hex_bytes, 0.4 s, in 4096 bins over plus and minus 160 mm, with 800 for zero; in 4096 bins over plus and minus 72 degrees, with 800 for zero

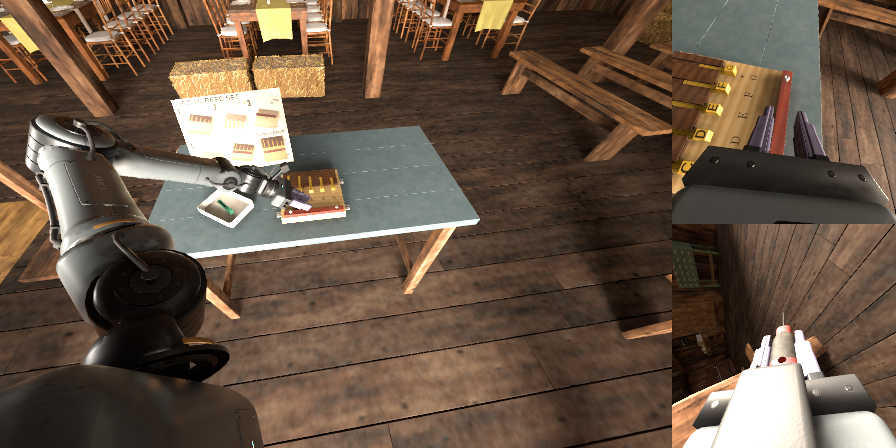R 268 587 -739, 43 65 -63, -56 74 37, 32. L -104 619 567, 78 62 11, 14 0 -99, 30. Head 64 53. Camera 709, 0 80 61, 100 0 0

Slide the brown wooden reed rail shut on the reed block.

800800800800800800FEC7FF80AA24800800800AD3800800
